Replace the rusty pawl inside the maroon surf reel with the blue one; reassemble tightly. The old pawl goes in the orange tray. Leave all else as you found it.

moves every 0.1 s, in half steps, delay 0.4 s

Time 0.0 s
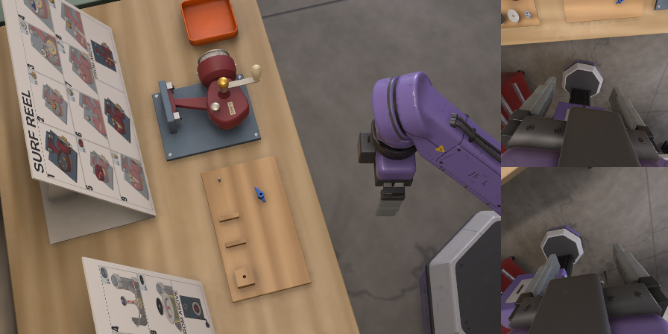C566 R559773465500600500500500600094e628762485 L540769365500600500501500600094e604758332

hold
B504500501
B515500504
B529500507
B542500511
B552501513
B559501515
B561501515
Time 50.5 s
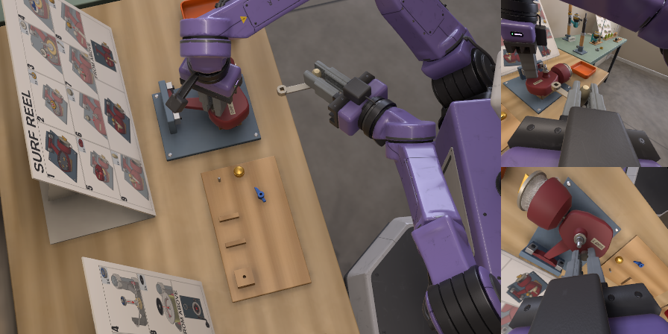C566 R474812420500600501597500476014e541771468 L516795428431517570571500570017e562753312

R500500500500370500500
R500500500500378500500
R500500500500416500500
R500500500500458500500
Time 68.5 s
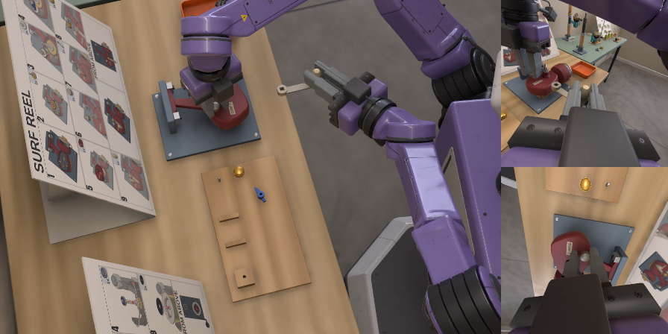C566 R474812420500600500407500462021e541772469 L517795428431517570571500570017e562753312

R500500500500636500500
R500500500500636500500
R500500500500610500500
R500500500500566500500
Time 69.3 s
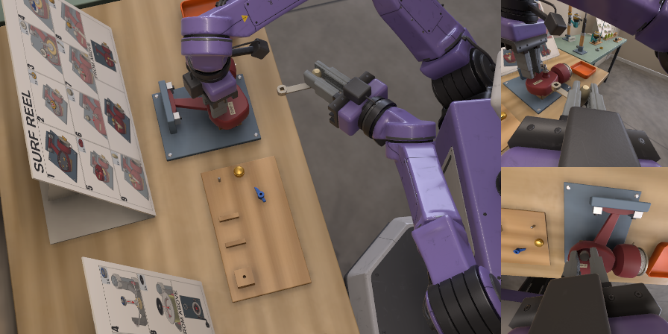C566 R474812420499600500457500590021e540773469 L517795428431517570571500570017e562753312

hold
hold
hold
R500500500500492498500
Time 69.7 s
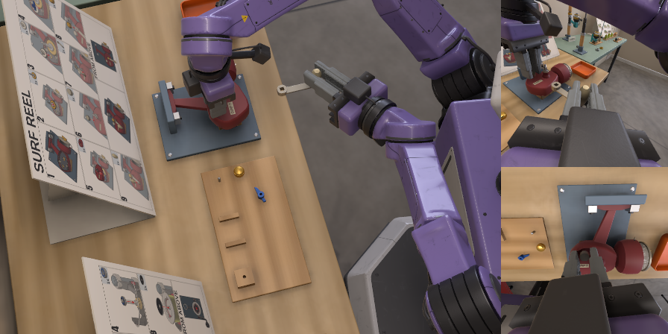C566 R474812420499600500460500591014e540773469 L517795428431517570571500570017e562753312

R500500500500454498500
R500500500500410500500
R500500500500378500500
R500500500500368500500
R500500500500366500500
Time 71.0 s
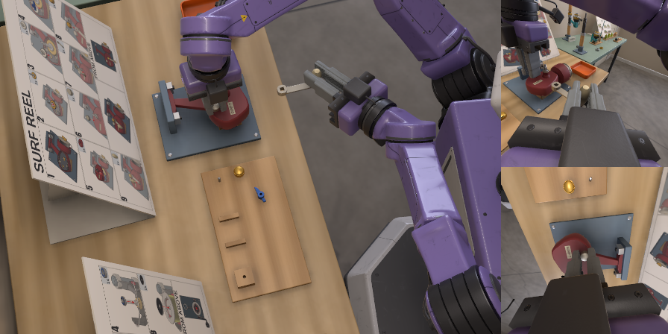C566 R474812420500600500414500449013e541772468 L517795428431517570571500570017e562753312

R500500500500364500500
R500500500500364500500
R500500500500364500500
R502500500500366500500
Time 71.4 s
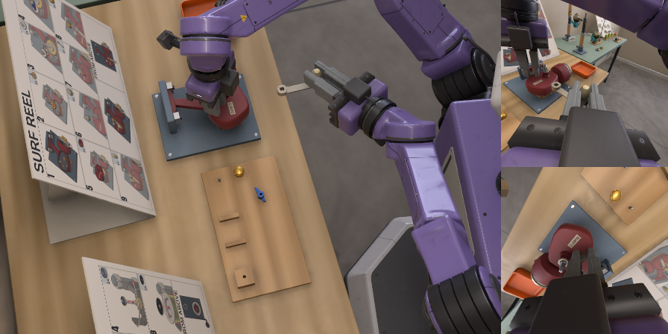C566 R474812420500600500469500405013e541772468 L517795428431517570571500570017e562753312

R502500500500364500500
R502500500500364500500
R502500500500364500500
R502500500500366500500
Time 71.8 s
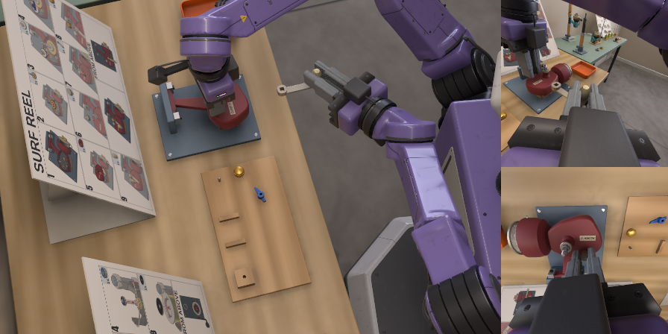C566 R474812420500600500559500419013e541771468 L517795428431517570571500570017e562753312

R502500500500366500500
R500500500500364500500
R500500500500364500500
R500500500500364500500
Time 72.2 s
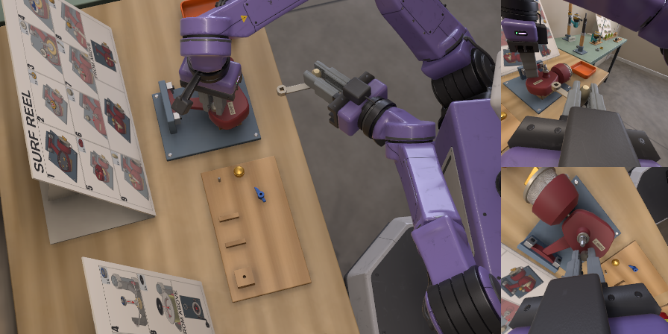C566 R474812420500600500599500489013e541771468 L516795428431517570571500570017e562753312

R500500500500372500500
R500500500500410500500
hold
hold
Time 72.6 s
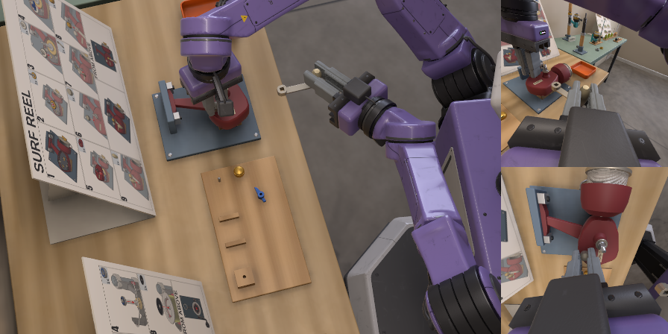C566 R474812420500600500575500566013e542771468 L517795428431517570571500570017e562753312

R500500500500498500500
hold
R500500500500500500514
R500500500500500500507
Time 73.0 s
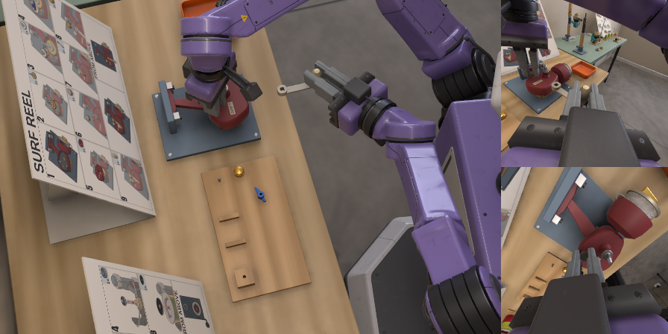C566 R474812420500600500544500590013e542771468 L517795428431517570571500570017e562753312

R500500500500508500500
R502500500500546500500
R502500500500590500500
R500500500500620500500
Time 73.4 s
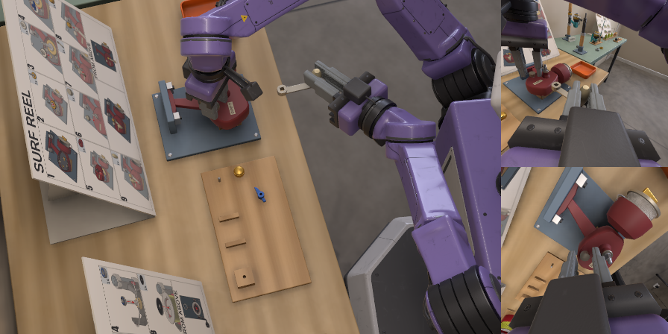C566 R474812420500600500544500590020e542771468 L517795428431517570571500570017e562753312

R500498500500632500500
R500498500500634500500
R500500500500636500500
R500500500500636500500
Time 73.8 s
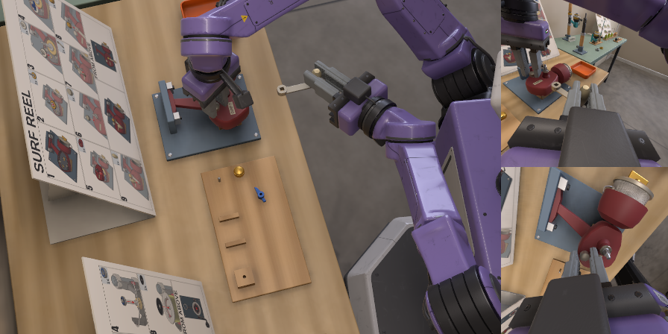C566 R474812420500600500578500563020e542771468 L517795428431517570571500570017e562753312

R500500500500636500500
R500500500500634500500
R500500500500634500500
R500500500500634500500
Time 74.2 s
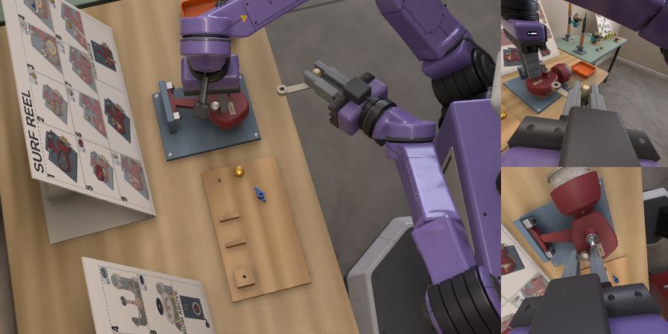C566 R474812420500600500599500485020e541771468 L517795428431517570571500570017e562753312

R500500500500636500500
R502500500500636500500
R502500500500634500500
R502500500500634500500
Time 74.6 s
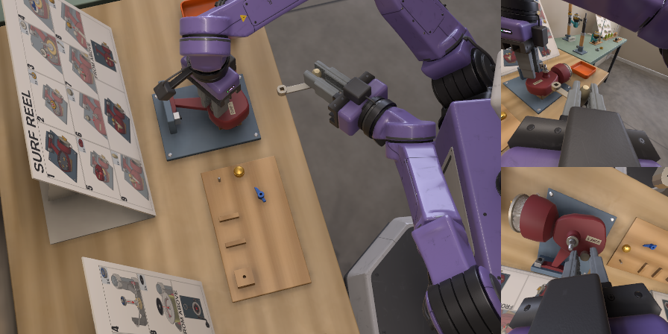C566 R474812420500600500556500417020e541771468 L517795428431517570571500570017e562753312

R500500500500634500500
R500500498500636500500
R500500498500636498500
R500500500500636498500
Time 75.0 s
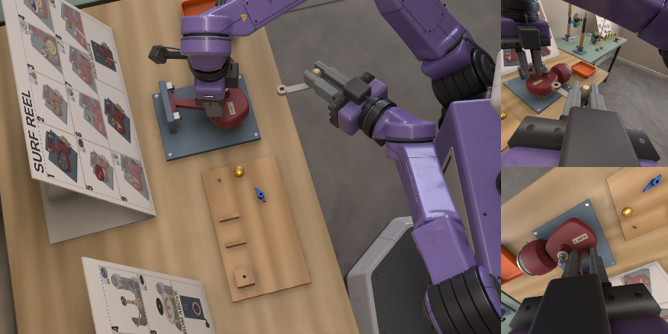C566 R474812420500600500476500403020e541772469 L517795428431517570571500570017e562753312

R500498500500634498500
R500498500502634500500
R500500500502634500500
R500500500500634500500
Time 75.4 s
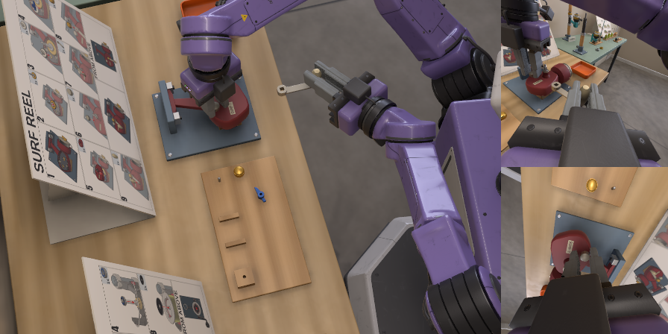C566 R474812420500600499412500452020e541772469 L517795428431517570571500570017e562753312

R500500500500628500500
R500500500500590500500
hold
hold
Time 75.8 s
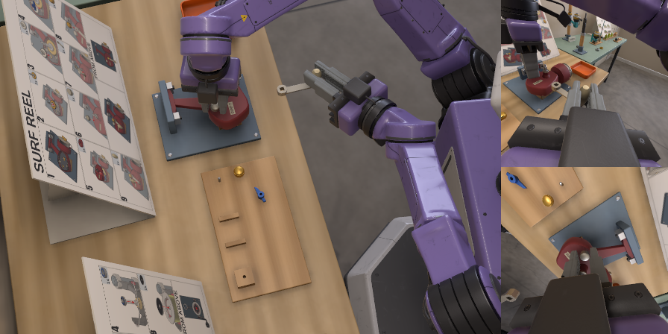C566 R474812420500600500405500532020e541773469 L517795428431517570571500570017e562753312

hold
hold
R500500500500500500479
hold
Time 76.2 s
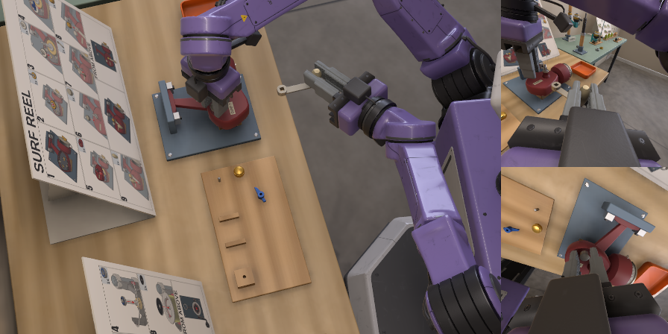C566 R474812420500600500425500566020e540773469 L517795428431517570571500570017e562753312

hold
hold
R500500500500476500500
R500500500500432500500
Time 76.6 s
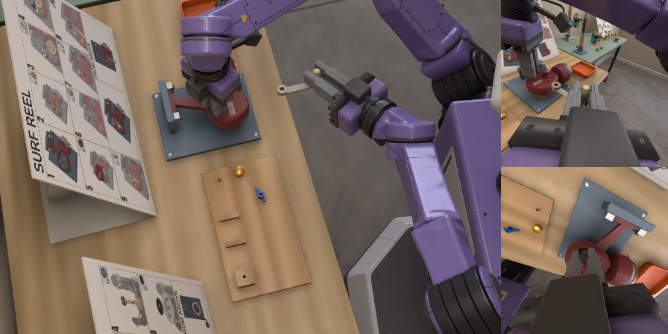C566 R474812420500600500425500566014e540773469 L517795428431517570571500570017e562753312

R500500500500392500500
R500500500500372500500
R500500500500366500500
R500500500500364500500
R500500500500364500500
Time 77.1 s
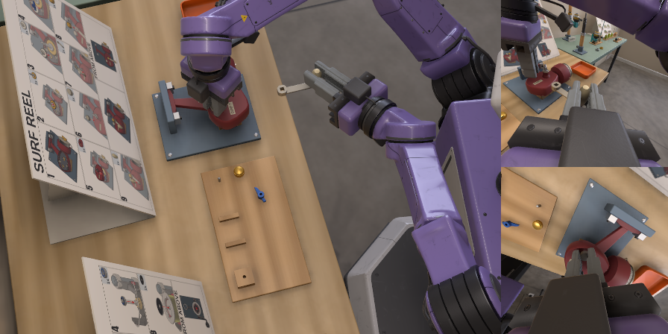C566 R474812420500600500412500547013e540773469 L517795428431517570571500570017e562753312

R500500500500364500500
R500500500500366500500
R500500500500366500500
R500500500500366500500
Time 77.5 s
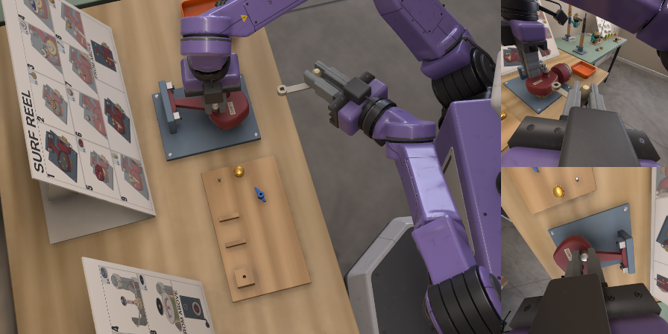C566 R474812420500600500406500467013e541772469 L517795428431517570571500570017e562753312

R500500500500364500500
R500500500500364500500
R502500500500364500500
R502500500500366500500
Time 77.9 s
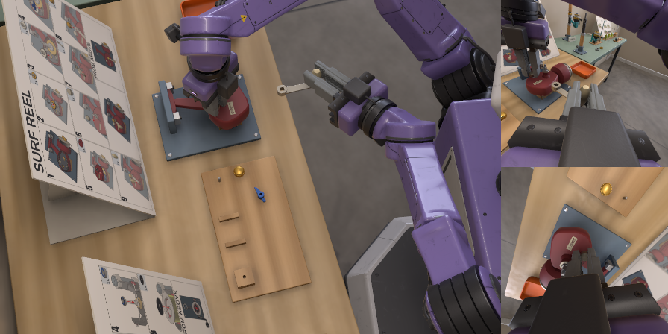C566 R474812420500600500451500413013e541772468 L517795428431517570571500570017e562753312

R502500500500366500500
R502500500500364500500
R502500500500364500500
R502500500500364500500
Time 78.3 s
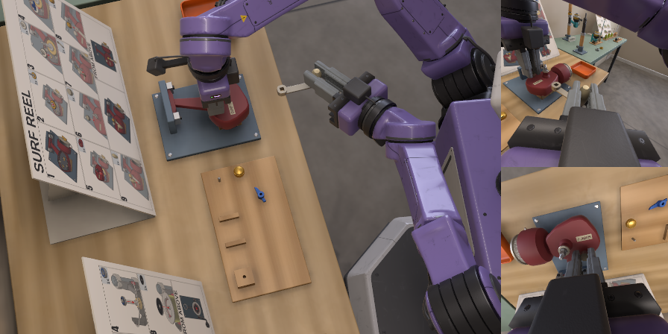C566 R474812420500600500541500409013e541771468 L516795428431517570571500570017e562753312

R502500500500366500500
R502500500500366500500
R500500500500364500500
R500500500500364500500
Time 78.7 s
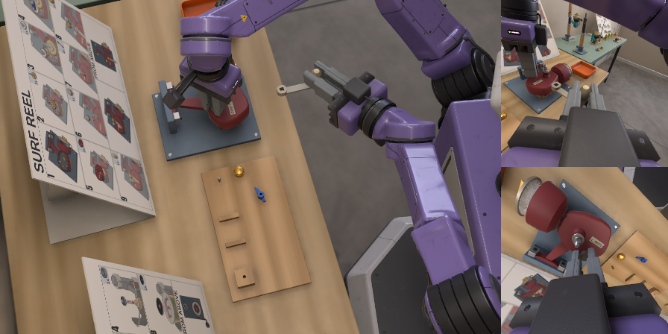C566 R474812420500600500595500469013e542771468 L516795428431517570571500570017e562753312

R500500500500364500500
R500500500500390500500
R500500500500434500500
hold
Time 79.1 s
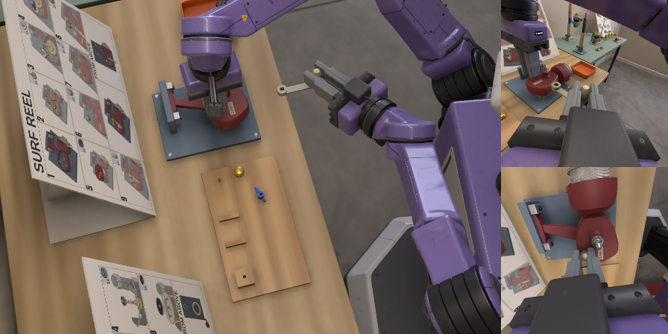C566 R474812420500600500587500549013e542771468 L517795428431517570571500570017e562753312

hold
hold
hold
R500500500500500500514
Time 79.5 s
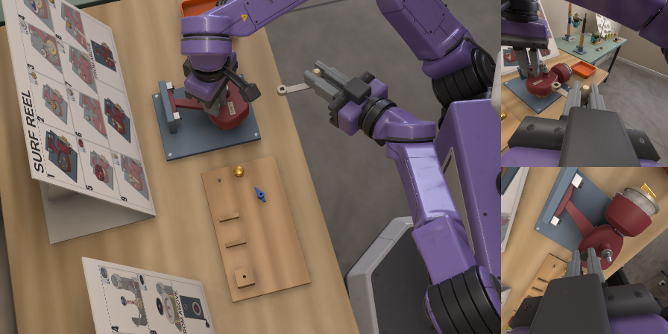C566 R474812420500600500545500590013e542771468 L517795428431517570571500570017e562753312

R500500500500500500508
hold
hold
R500490500
R500476500
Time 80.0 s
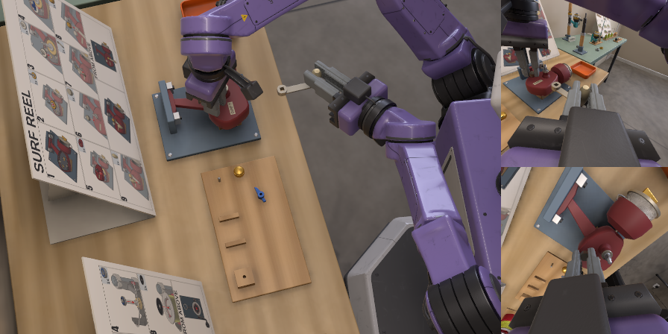C566 R474812420500600500544500590023e542771468 L517795428431517570571500570017e562753312

R502456502500504500506
R504438506500512500500
R507440512500534500500
R509458519500564500500
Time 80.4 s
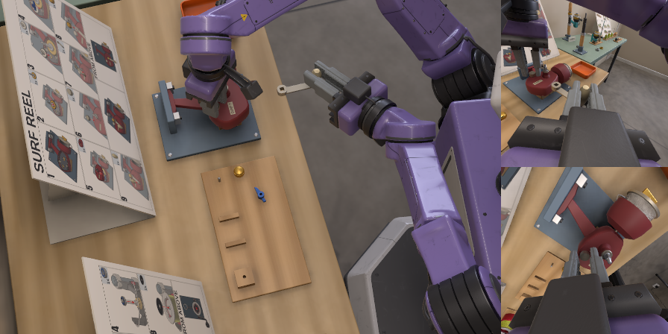C566 R474810420500600500544500590021e542770467 L516795428431517570571500570017e562753312

R512480523500588500500
R514494527500602500500
R514506529502600500500
R514518527500592500500
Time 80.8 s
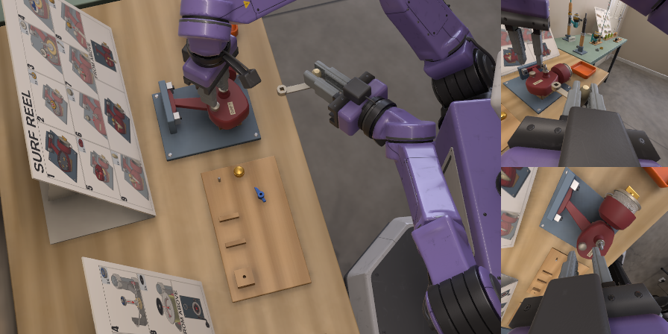C566 R475801422500600500560500580027e544767465 L517795428431517570571500570017e562753312

R510532521500568500500
R505546512500538500500
R502550504
R500544500
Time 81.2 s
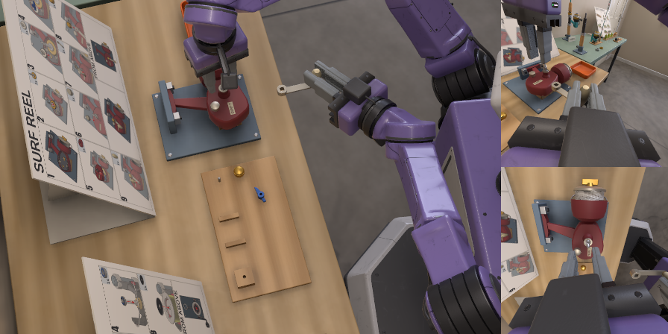C566 R477801427500600500595500532027e547767469 L517795428431517570571500570017e562753312

R500530500
hold
R500504500500500500473
hold
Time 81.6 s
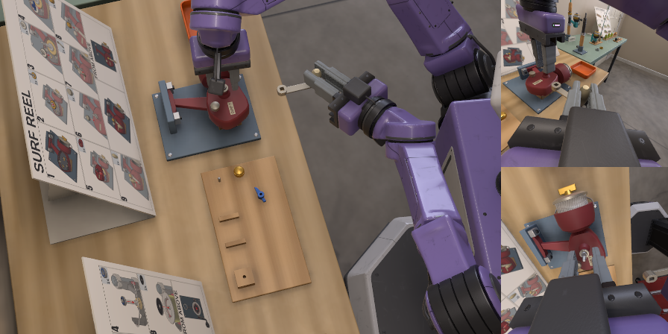C566 R478809428500600500599500516027e547771474 L516795428431517570571500570017e562753312

hold
hold
hold
hold
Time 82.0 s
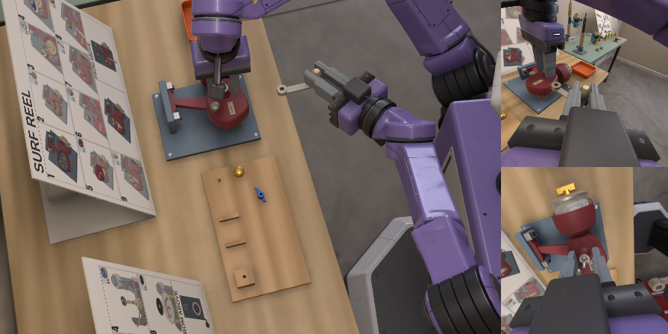C566 R478811428500600500599500516016e546772474 L517795428431517570571500570017e562753312

hold
R500498500
R500496500
R502492500
R502490500
R500490500
R500492500
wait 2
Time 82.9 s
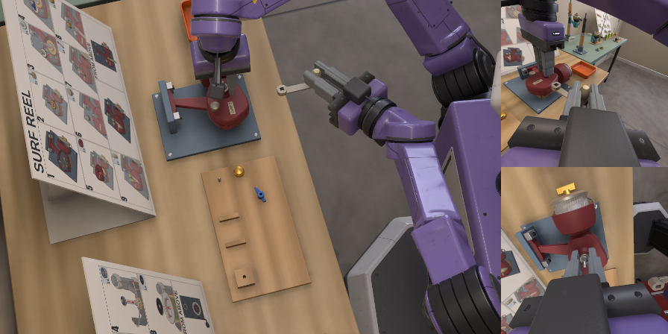C566 R478810428500600500599500516016e547771474 L516795428431517570571500570017e562753312

hold
R500482500
R500466500
R502450500
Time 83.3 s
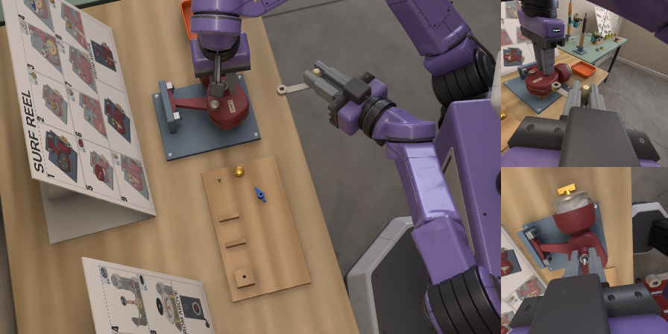C566 R478809428500600500599500516016e547771474 L516795428431517570571500570017e562753312

R502444498
R502440496
R503442488
R512456465
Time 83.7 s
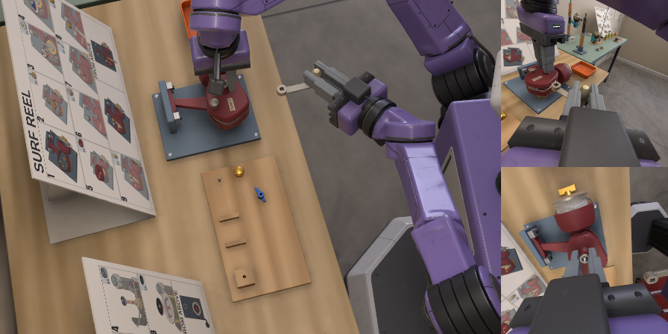C566 R478806428500600500599500516016e547769472 L516795428431517570571500570017e562753312

R522474436
R532494406
R536510387
R540526379
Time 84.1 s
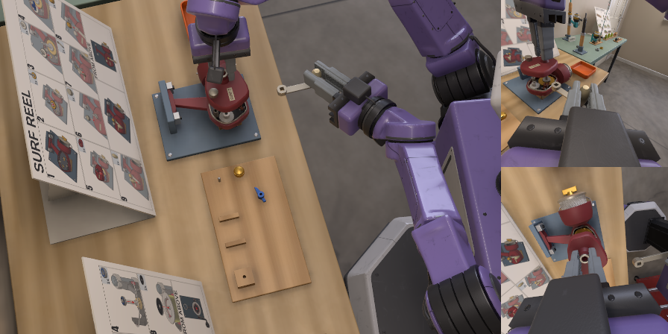C566 R478796427500600500599500516016e548765467 L516795428431517570571500570017e562753312

R540536379
R540542381
R540546383
R538548383
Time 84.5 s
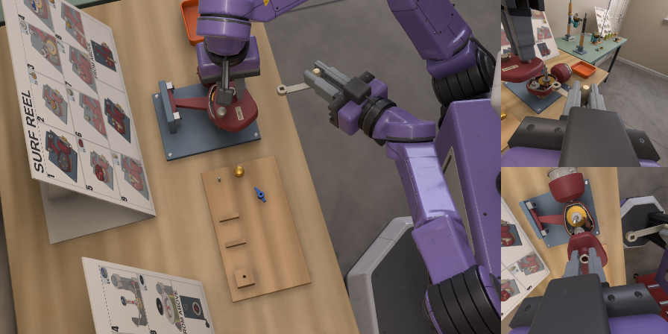C566 R484795411500600501599500516016e546763461 L517795428431517570571500570017e562753312

R538548383
R538546381
R540548383
R536550389
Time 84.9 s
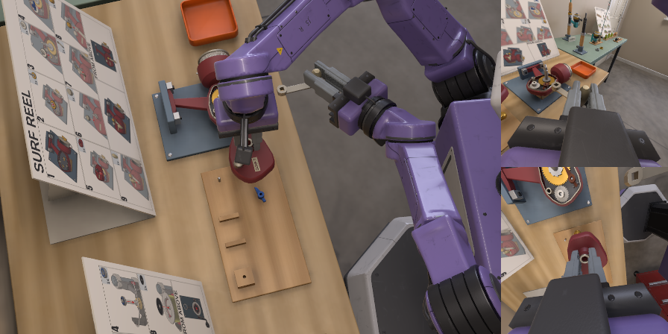C566 R491802390500600501599500516016e541764453 L517795428431517570571500570017e562753312

R533552403
R522550434
R512548465e487514483
R503538488e492510499
